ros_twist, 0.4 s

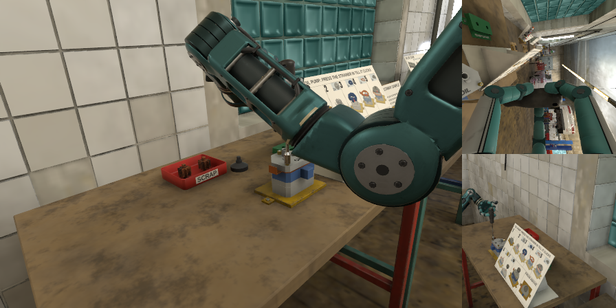R 531 -81 286, 20 -98 -7, -57 -17 80, 30, tips 0 -19 149, 17 10 149, -27 15 151. Base. Camera 84 351 346, 79 -51 -34, -56 -82 -8

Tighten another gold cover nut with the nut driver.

twist: {linear: {x: 0.001, y: -0.001, z: 0.002}, angular: {x: 0.00, y: 0.00, z: -0.15}}
gripper: {position: 0.015}
thumb: {thumb_x: 0.000, thumb_y: 0.000, thumb_z: 0.000}
index: {index_x: 0.000, index_y: 0.000, index_z: 0.000}
middle: {middle_x: 0.000, middle_y: 0.000, middle_z: 0.000}
cmd_vel: {linear: {x: 0.000, y: 0.000}, angular: {z: 0.000}}
